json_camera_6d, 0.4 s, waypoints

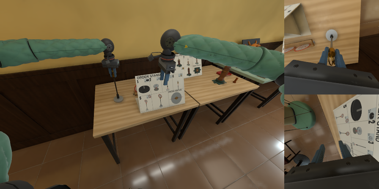R 127 -82 559, 0 77 64, -21 -62 75, 46. L -224 -150 738, 0 77 64, -100 -6 7, 21. Camera 618, 0 -77 -64
{"right": {"position": [0.127, -0.082, 0.559], "rotation": [-0.978, 0.133, -0.161, -0.209, -0.623, 0.754], "gripper": 0.046}, "left": {"position": [-0.224, -0.150, 0.738], "rotation": [-0.095, 0.641, -0.762, -0.995, -0.061, 0.073], "gripper": 0.021}}

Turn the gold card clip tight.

{"right": {"position": [0.126, -0.082, 0.559], "rotation": [-0.978, 0.133, -0.161, -0.209, -0.623, 0.754], "gripper": 0.046}, "left": {"position": [-0.223, -0.148, 0.740], "rotation": [-0.665, 0.481, -0.571, -0.747, -0.425, 0.512], "gripper": 0.043}}
